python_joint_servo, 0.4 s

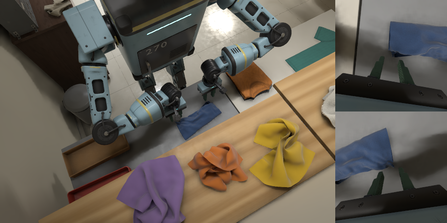R joints 68 27 -101 123 40 -88 101, 280 -74 56, 18 0 -98, -1 -100 0, 39. L joints 68 39 -104 130 37 -84 99, 263 134 54, 17 0 -99, -1 -100 0, 36. Torso joints 498. Base. Camera 610 -234 1045, -35 13 -93, 47 88 -6
right.servo_j([1.192, 0.472, -1.764, 2.143, 0.696, -1.533, 1.767])
right.gripper.move(0.039)
left.servo_j([1.192, 0.675, -1.810, 2.271, 0.648, -1.463, 1.719])
left.gripper.move(0.036)
torso.move(0.498)
base.move(0.000, 0.000, 0.000)

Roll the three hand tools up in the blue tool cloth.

right.servo_j([1.188, 0.470, -1.765, 2.138, 0.691, -1.531, 1.767])
right.gripper.move(0.035)
left.servo_j([1.188, 0.673, -1.814, 2.267, 0.638, -1.461, 1.719])
